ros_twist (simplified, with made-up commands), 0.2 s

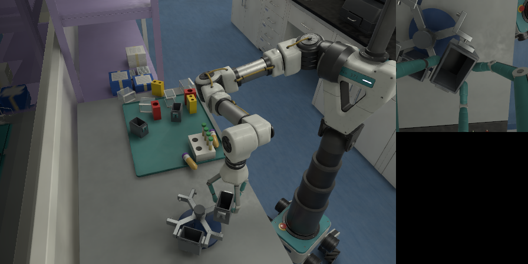R 543 -74 205, 0 0 -100, -50 87 0, 50, tips 0 -47 199, 20 14 197, -18 14 198. Base. Camera 1022 299 1054, -50 -56 -66, -75 66 1

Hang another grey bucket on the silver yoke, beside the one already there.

twist: {linear: {x: 0.003, y: 0.005, z: 0.000}, angular: {x: 0.00, y: 0.00, z: 0.00}}
gripper: {position: 0.034}
thumb: {thumb_x: 0.000, thumb_y: 0.000, thumb_z: 0.000}
index: {index_x: 0.000, index_y: 0.000, index_z: 0.000}
middle: {middle_x: 0.000, middle_y: 0.000, middle_z: 0.000}
cmd_vel: {linear: {x: 0.000, y: 0.000}, angular: {z: 0.00}}
